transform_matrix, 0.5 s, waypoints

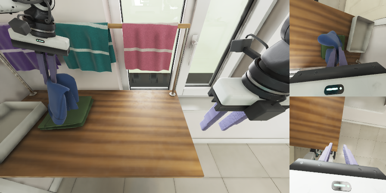R 334 -201 192, 17 0 -98, 0 -100 0, 46. L 505 361 231, -11 32 -94, -30 89 34, 9. Base. Head 0 42. Camera 154 0 467, 74 0 -67, 0 -100 0
right matrix: 0.985 -0.001 0.174 0.334 -0.001 -1.000 -0.001 -0.201 0.174 0.001 -0.985 0.192; gripper: 0.046
left matrix: -0.948 -0.298 -0.112 0.505 -0.318 0.892 0.320 0.361 0.004 0.339 -0.941 0.231; gripper: 0.009
base: 0.000 0.000 0.000
head: 0.000 0.734

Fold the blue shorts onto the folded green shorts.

right matrix: 0.985 -0.001 0.174 0.334 -0.001 -1.000 -0.002 -0.201 0.174 0.001 -0.985 0.192
left matrix: -0.986 -0.158 -0.059 0.527 -0.169 0.927 0.336 0.410 0.002 0.341 -0.940 0.229; gripper: 0.005
head: -0.002 0.733
